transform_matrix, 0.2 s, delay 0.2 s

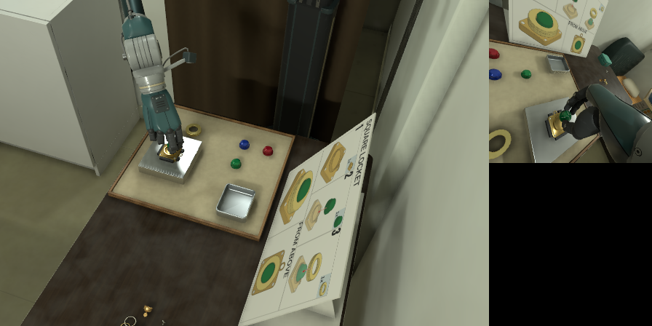R 550 -116 84, 0 -1 -100, 63 78 -1, 17, tips 15 30 124, 24 62 126, 7 62 125, -10 42 57, -22 41 51. Base. Camera 1157 338 901, -59 -25 -77, -44 90 4
matrix: -0.776 0.631 0.001 0.550 0.631 0.776 -0.010 -0.116 -0.007 -0.007 -1.000 0.084; gripper: 0.017; thumb: 0.015 0.030 0.124; index: 0.024 0.062 0.126; middle: 0.007 0.062 0.125; ring: -0.010 0.042 0.057; little: -0.022 0.041 0.051
base: 0.000 0.000 0.000

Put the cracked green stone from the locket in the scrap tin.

matrix: -0.747 0.665 0.001 0.571 0.665 0.747 -0.007 -0.027 -0.006 -0.005 -1.000 0.091; gripper: 0.002; thumb: 0.016 0.038 0.123; index: 0.024 0.057 0.125; middle: 0.006 0.059 0.124; little: -0.021 0.041 0.052
base: 0.000 0.000 0.001
